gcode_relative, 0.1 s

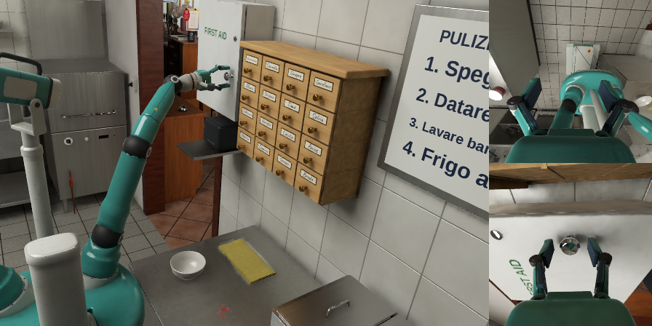R 197 -736 1603, 1 -100 8, 0 -8 -100, 60. L 415 197 1323, 0 0 -100, 0 -100 0, 96. Camera -1155 73 1943, 75 -52 -41, -54 -84 8

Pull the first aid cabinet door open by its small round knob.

G4 P0
